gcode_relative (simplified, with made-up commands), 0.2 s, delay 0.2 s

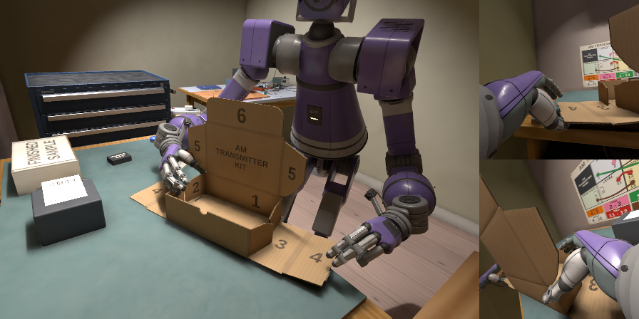R 477 -109 85, -8 91 -40, 95 19 26, 96, tips 15 -11 123, 21 106 124, 4 106 125, -13 107 121. L 469 249 41, 65 -50 -57, -72 -18 -67, 53, tips 14 -14 124, 23 -80 126, 6 -84 125, -10 -40 66. Base. Camera 917 334 419, -74 -53 -41, -60 80 5

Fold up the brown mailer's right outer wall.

T1 M100 (thumb) 0.5 -0.8 -0.9
T2 G91 G1 X-0.6 Y3.6 Z1.4 A-5.9 B6.3 C4.5 S41.4
T2 M100 (thumb) 0.4 -9.8 -1.0
T2 M100 (index) 0.0 1.6 -1.0
T2 M100 (middle) 0.0 4.0 -1.0
T2 M100 (ring) 0.0 0.0 -0.9
